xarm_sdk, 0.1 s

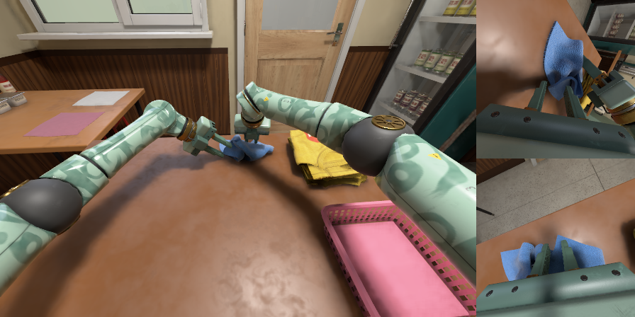R 803 -112 24, 44 -9 -89, -19 -98 0, 23. L 736 -9 37, 11 -76 -64, 7 -64 76, 35. Base. Head -6 40. Camera 265 -8 391, 76 -8 -64, -10 -99 0
right.set_servo_cartesian([803.0, -112.2, 23.5, 179.9, -26.9, -11.1])
right.set_gripper_position(177)
left.set_servo_cartesian([736.2, -9.5, 36.6, 130.1, -1.1, 7.5])
left.set_gripper_position(267)
base.move(0.0, 0.0, 0.0)
head.move(-5.7, 40.0)

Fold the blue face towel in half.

right.set_servo_cartesian([803.8, -112.2, 26.5, 179.8, -26.8, -11.1])
left.set_servo_cartesian([735.9, -10.3, 36.6, 130.1, -1.1, 7.4])
base.move(0.0, 0.1, 0.0)
head.move(-5.8, 40.0)
